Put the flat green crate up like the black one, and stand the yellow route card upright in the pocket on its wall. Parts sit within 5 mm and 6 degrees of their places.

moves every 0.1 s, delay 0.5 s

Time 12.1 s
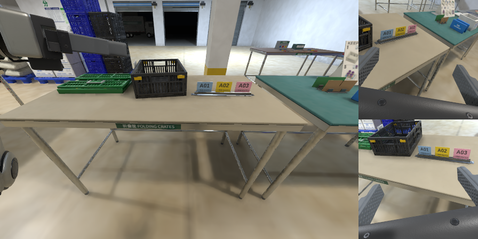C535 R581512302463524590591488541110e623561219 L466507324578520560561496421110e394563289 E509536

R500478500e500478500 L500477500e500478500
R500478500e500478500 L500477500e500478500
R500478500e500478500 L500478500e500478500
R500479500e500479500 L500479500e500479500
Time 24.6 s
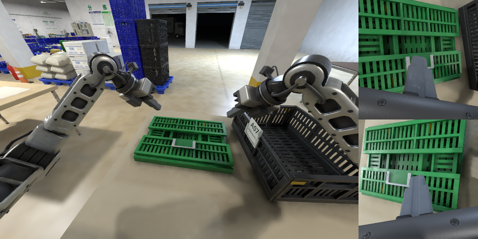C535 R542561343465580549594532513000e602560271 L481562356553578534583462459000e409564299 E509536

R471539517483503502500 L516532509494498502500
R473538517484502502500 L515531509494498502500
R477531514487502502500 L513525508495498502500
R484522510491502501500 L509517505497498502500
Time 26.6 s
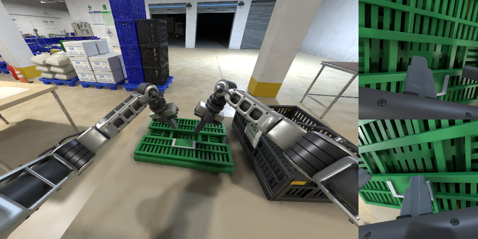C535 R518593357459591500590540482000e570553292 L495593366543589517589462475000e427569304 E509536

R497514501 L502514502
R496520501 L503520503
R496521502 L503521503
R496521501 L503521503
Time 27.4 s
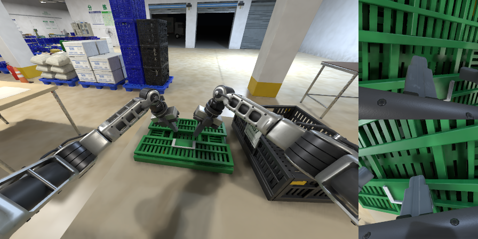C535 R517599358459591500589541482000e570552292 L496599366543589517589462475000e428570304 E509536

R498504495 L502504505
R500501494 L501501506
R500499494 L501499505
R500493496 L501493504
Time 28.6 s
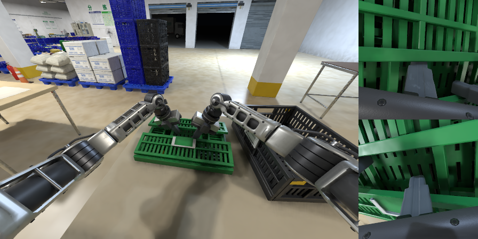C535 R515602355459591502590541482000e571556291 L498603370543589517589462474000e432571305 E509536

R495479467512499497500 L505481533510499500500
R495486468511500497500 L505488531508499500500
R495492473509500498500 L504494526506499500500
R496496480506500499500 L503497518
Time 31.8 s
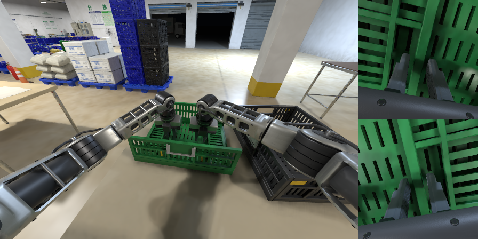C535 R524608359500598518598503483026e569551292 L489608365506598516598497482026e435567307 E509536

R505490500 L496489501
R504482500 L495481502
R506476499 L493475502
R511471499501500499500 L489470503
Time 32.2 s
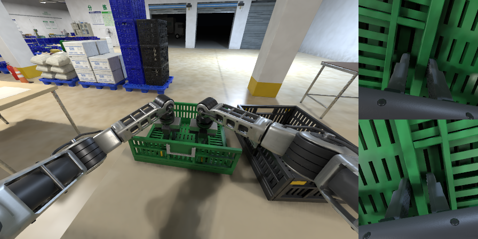C535 R525610359500598518599504483026e569553292 L488610366507598517598496482026e435568306 E509536

R515468498502500499500 L485468503502499501500
R521466497504501498500 L479467504505499500500
R526467496506501498500 L474468505507500500500
R532473495508500498500 L469473506509500500500e474497494
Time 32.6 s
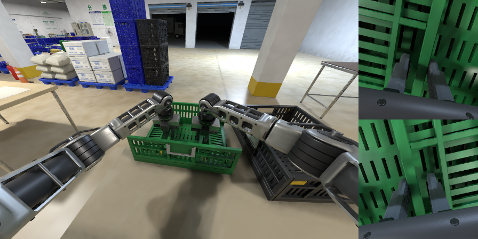C535 R526605359499598518599504483027e571551292 L487605366507598516598496481027e433567307 E509536

R535480494510500497500 L466480506510500499500
R535487494511500497500 L465487506511500498500
R534492494511500497500 L465492506512500499500
R531496495510500498500 L468497505510499499500
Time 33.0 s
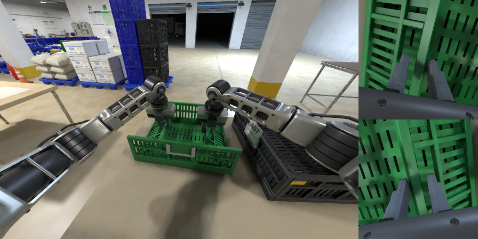C535 R532591358500597523598504483027e577545291 L481591367508597521598496482027e429562308 E509536

R527499496508500499500 L474498504508500499500
R518500497 L482499504
R511500498 L490500502
R505499500 L495501501
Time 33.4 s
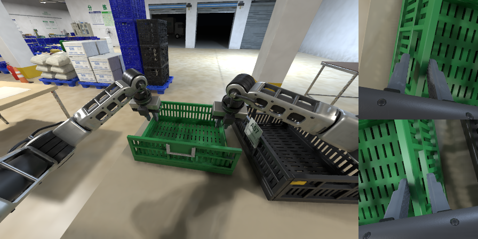C535 R546584355504593537599503484026e592542285 L467584369510593535598497481026e417561305 E509536

L498500500
R498498501 L502499500
R495495502 L505496499
R494484501502500501500 L505485499501500498500
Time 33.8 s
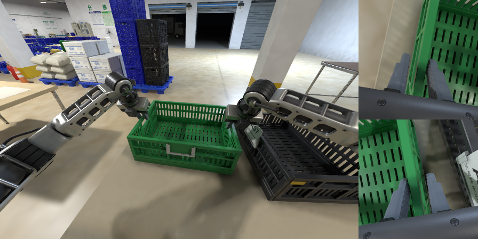C535 R556583353505589545599503484026e602543277 L457583371511589544598497481026e406562299 E509536

R497473500503499502500 L503473500502501497500
R501469500503498504500 L500468500502502495500
R502472500502497504500 L499471500501503495500
R501483500502498503500 L498483501
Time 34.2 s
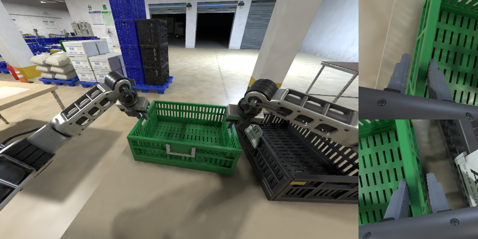C535 R556583353505589545599503484026e602543276 L458582371511589544598497481026e406562299 E509536

R500493500 L499494501500501499500
hold
hold
hold
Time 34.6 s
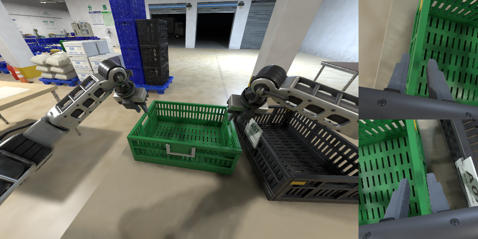C535 R555572354501587549599507486026e603540276 L459572371517587545597492479026e406559300 E509536

hold
R511497494500500500540 L498493495
R524492488501500499540 L496486490
R536488482502500499540 L495479485
R541487479502501499538 L493478482
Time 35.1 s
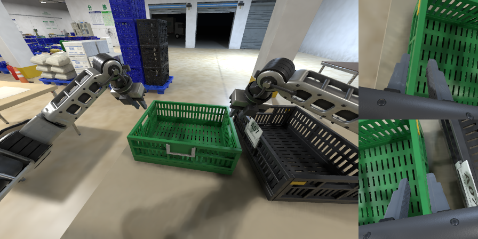C535 R555569354498587550599509487026e604539276 L458569371519587545597491477026e406558301 E509536

R544489477502501499500 L491480478500500499500
R546492476502501499500 L489484474
R548496475502501499500e524496455 L488489471500501498500e476492483
R549499475502501499500e521495452 L487491470e474492480
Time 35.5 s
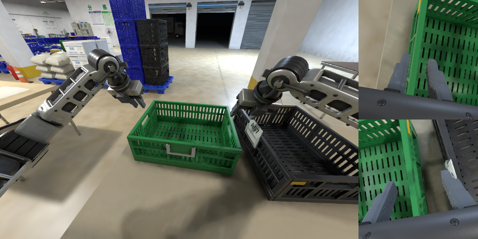C535 R561567350499586551599508487067e607538272 L457565368519587545597491477026e405557300 E509536

R549500475503501498500 L487494468500501498500
R549500475 L487496467500501498500
R548499475502501499500 L487496468500501497500
R549500475503501499500 L487496469500502498500
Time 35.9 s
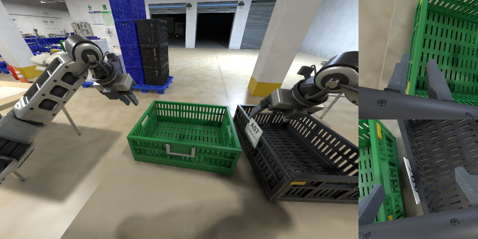C535 R580562340501584554599507486104e619537257 L453557359520587546597490477026e400554298 E509536

R549500475503501498500 L489497474500501498500
R549500474502501498500 L492498480499501499500
R549499475502501499500 L496499490
R549499475503501499500 L499499497
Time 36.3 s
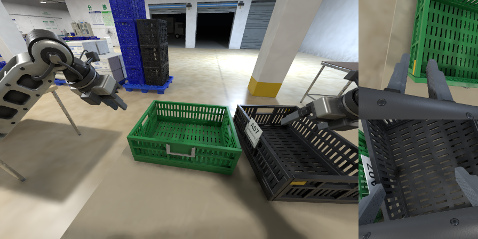C535 R601562329503582557599506485104e626536236 L447555345523586546596487476026e389552288 E509536

R549500475503501498500 L500500500
R548500475502501498500
R548500475502501499500
R549500475502501499500e496500483
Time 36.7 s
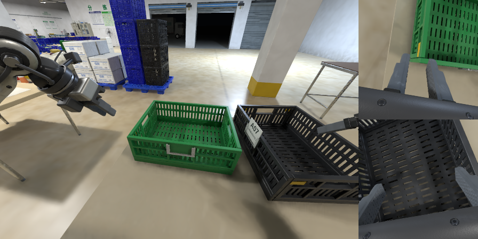C535 R622562318506580560599505484104e627533217 L443553335526585546595485474026e380548277 E509536

R549499475503501498500
R548499475503501498500
R549500474502501498500
R549500475502501499500
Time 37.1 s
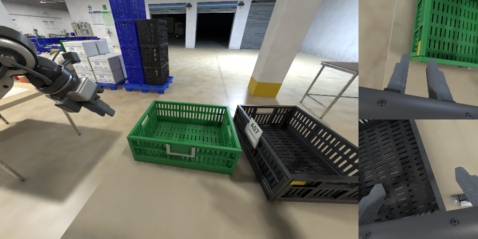C535 R642562307508577563599503483104e625530203 L443553335526585545595485474026e380548277 E509536

R549500475502501499500
R548500475503501498500
R547502476503501498500
R545508477502501498500
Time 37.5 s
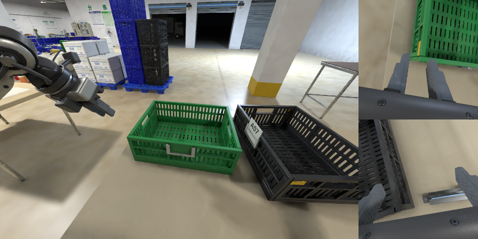C535 R663562296511575566598502482104e623529197 L443553335526585545595485474026e380548277 E509536

R539519480
R530530485501501499500
R517539491
R508542496
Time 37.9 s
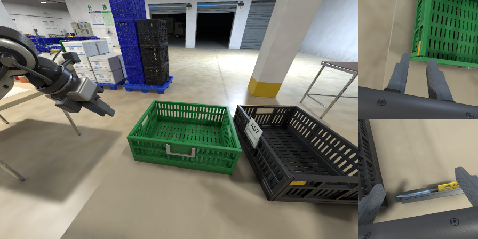C535 R684562285513572569598501481104e624530198 L443553335526585545595485474026e380548277 E509536

R502537499500500499500
R501528499
R500515499
hold
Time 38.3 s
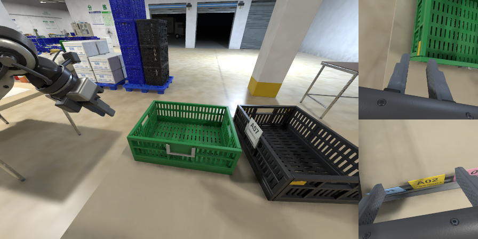C535 R698571277514570570598500480104e626532206 L443553335526585545595485474026e380548277 E509536

hold
hold
hold
R500505505
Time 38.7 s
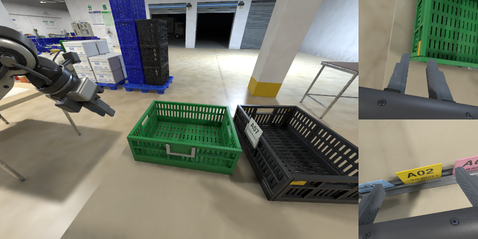C535 R699585277515570570598500480104e626534209 L443553335526585545595485474026e380548277 E509536

R501511510501500501500
R502516514
R502516515
R502515514
R502514513
R502512511500501500500
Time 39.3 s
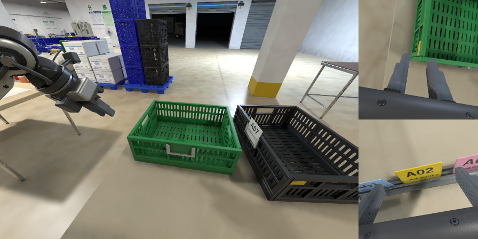C535 R699586277515570570598500480104e626534210 L443553335526585545595485474026e380548277 E509536

R501509508
R501504504
hold
R500500500
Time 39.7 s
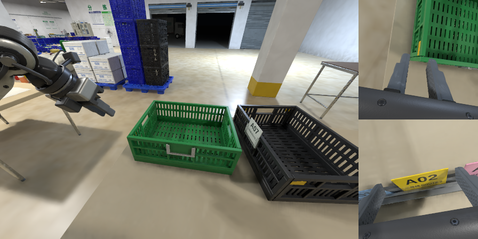C535 R700593283514569571598501480104e627538219 L443553335526585545595485474026e380548277 E509536

hold
R500500500500500500497
R500500500500500500497
R500500500500500500497
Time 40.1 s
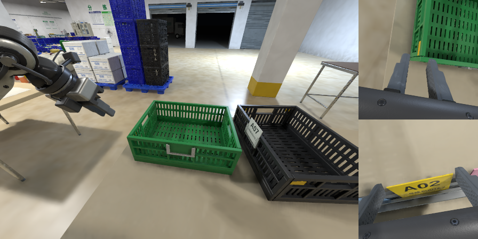C535 R701596287515569571598501479104e627541224 L443553335526585545595485474026e380548277 E509536

hold
R500500500500500500497
hold
R500500500500500500497
hold
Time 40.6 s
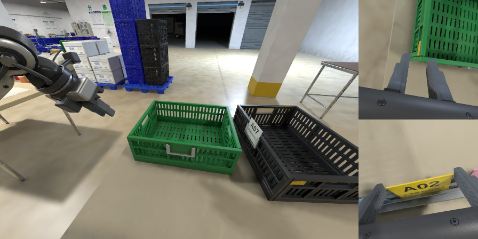C535 R701596287515569571598501479101e627541224 L443553335526585545595485474026e380548277 E509536

R500500500500500500497
hold
R500500500500500500497
hold
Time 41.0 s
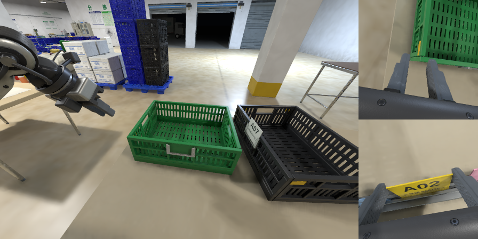C535 R701597287515569571598501479095e627541224 L443553335526585545595485474026e380548277 E509536

R500499500500500500497
R500495500500500500497
R500490500500500500497
R500482499500500500497
R500473498500500500497
R499462492500500500497
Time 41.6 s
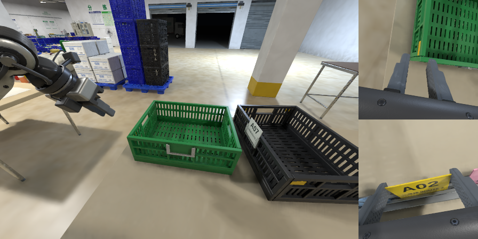C535 R701596287515569571598500479090e627541224 L443553335526585545595485474026e380548277 E509536

R498453487500500500497
R497449484500500500497
R496449484500500500497
R491451485500499500497
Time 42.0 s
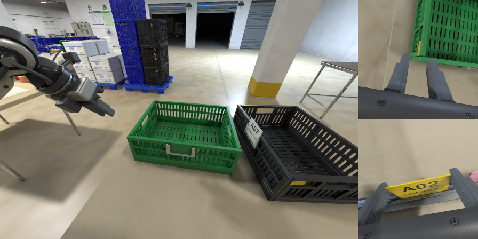C535 R701592287515569570598501479090e627539222 L443553335526585545595485474026e380548277 E509536

R483454488500499500497e496501477
R469465495501500500497e493506469 Le502503502
R456478503501500500497 Le499498499
R448490510501500500497
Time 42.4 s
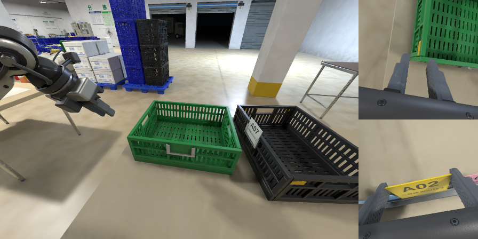C535 R700574282515569570598500479090e627534212 L443553335526585545595485474026e380548277 E509536

R445498513501499500497
R444501515501499501497
R444501515501499501497
R445501517501499500497e493500488
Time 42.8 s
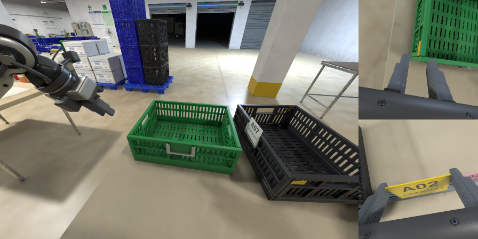C535 R692554277515569571598500479090e625533202 L443553335526585545595485474026e380548277 E509536

R446501519501499500497e496501493
R447500522e500499500
R448500523e503496506
R449500526501499501497e507496512
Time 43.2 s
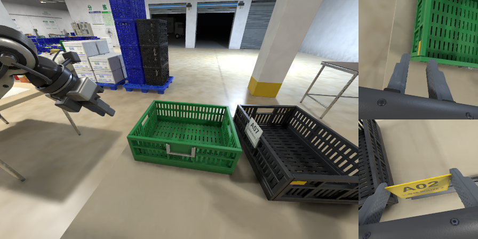C535 R670552282515568572598500479090e619535188 L443553335526585545595485474026e380548277 E509536

R450500528501499501497e510496519
R451500529501500500497e512497525
R452499529
R452500528
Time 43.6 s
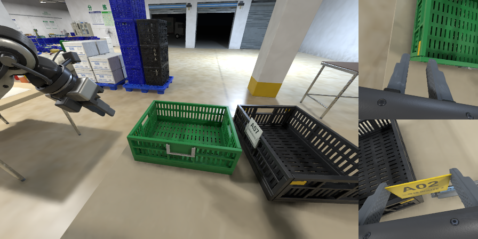C535 R647552290515567572598500480090e617535184 L443553335526585545595485474026e380548277 E509536

R452500528501499501500
R451500528
R451500527
R450500525
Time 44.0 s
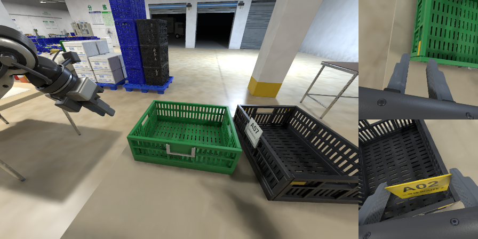C535 R626552302515567573598500480090e621533192 L443553335526585545595485474026e379548277 E509536

R449500523501500500500
R448500520e494497557
R447500516501500500500e489494557
R447499512501500500500
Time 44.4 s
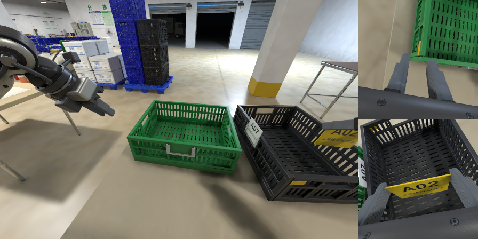C535 R606552314514566574598501481090e626532209 L443553335526585545595485474026e379548277 E509536

R446500509501499500500
R446501506501499500500
R446501503
R446501499e465493549
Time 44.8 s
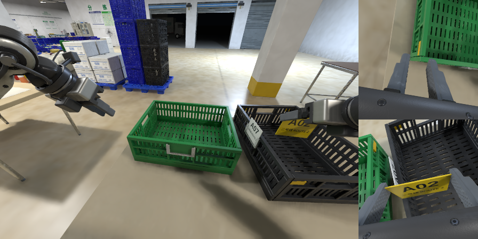C535 R584552324514565575598501481090e626532234 L443553335526585545595485474026e379548277 E509536

R446501496501500500500e460492546
R446501493e458492542
R446501492501499500500e453486537
R446501491e451473530
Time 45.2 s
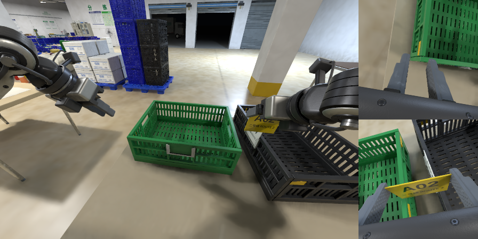C535 R561552329514564576598501482090e618530257 L443553335526585545595485474026e379548277 E509536

R447501491e449464523
R450502492e448461515
R453505494501500500497e449470511
R460510497501500500497e457488510
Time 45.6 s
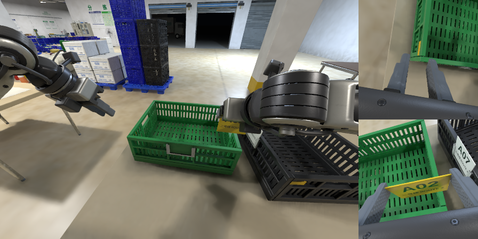C535 R538552328514563576598501481090e602527278 L443553335526585545595485474026e380548277 E509536

R468513500500499501497
R478513502499499501497
R485511503500500500497
R492506502500500500497
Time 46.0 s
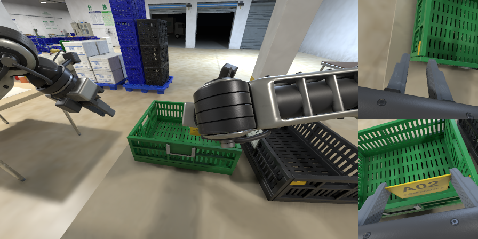C535 R516553324514562577598501482090e580514288 L443553335526585545595485474026e379548277 E509536

R497502500500499500497
R500500500500499500497
R501500500500500500497
R500501500500500500497
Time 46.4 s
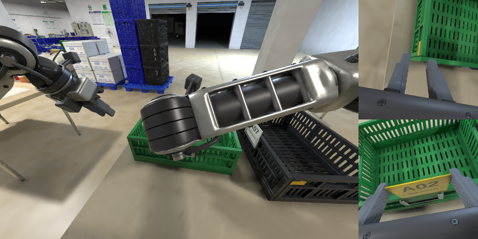C535 R502558324513562577598501482090e565512292 L443553335526585545595485474026e379548277 E509536

R500506500499500500497
R501511501498500500497
R501510504499501500497
R501507505500500500497
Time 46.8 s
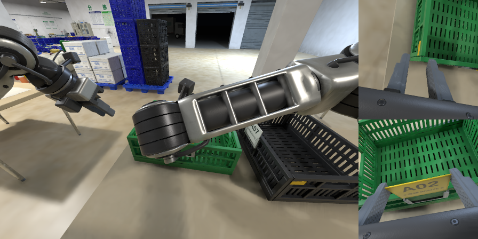C535 R500559325513562577598501482090e563513293 L443553335526585545595485474026e379548277 E509536

R500507503500500500497
R501508501499500500497
R500512501500500500497
R500515500500500500497
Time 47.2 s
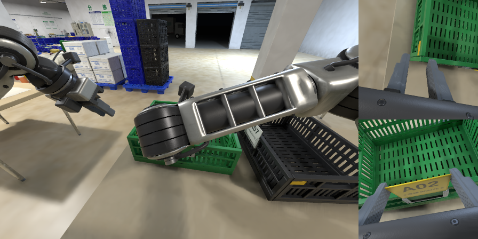C535 R500562325513563576598500482090e563514293 L443553335526585545595485474026e379548277 E509536

R500517499
R500518499
R500515500499500500500
R500511500
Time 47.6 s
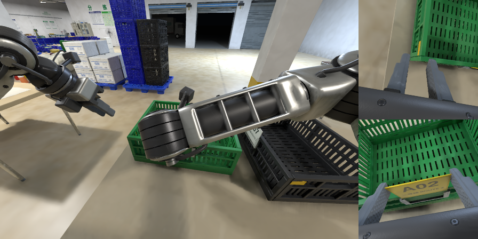C535 R500565326514564576598500482090e563516294 L443553335526585545595485474026e379548277 E509536

R500506500
hold
hold
R500500500500500500497
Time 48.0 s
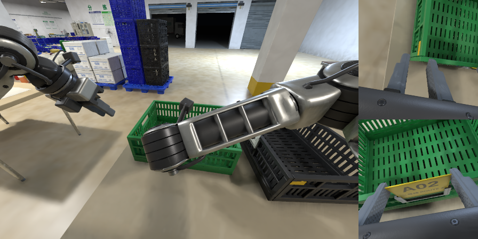C535 R500572326514564576598500482090e562520294 L443553335526585545595485474026e379548277 E509536

R500500500500500500514
hold
hold
hold
R500498499
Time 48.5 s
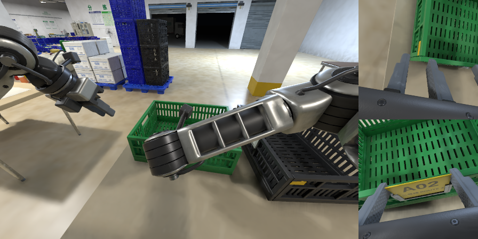C535 R500575326514564575598500482090e562522295 L443553335526585545595485474026e379548277 E509536

R499491494
R498481489
R497473486e497478496
R498468486e496466492
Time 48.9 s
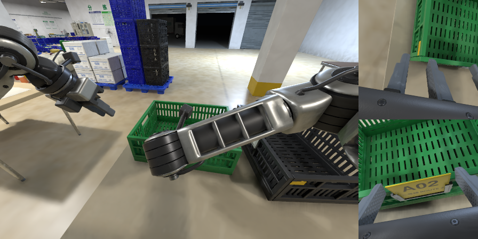C535 R500575326514564575598500482104e562522295 L443553335526585545595485474026e379548277 E509536

R498465487e497463489
R498466487e497463487
R498471489e498471488
R498479492e498478490
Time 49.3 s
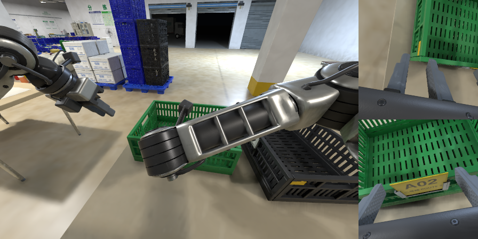C535 R500570323514564575598500482104e562520294 L443553335526585545595485474026e379548277 E509536

R499489496e499487494
hold
hold
hold
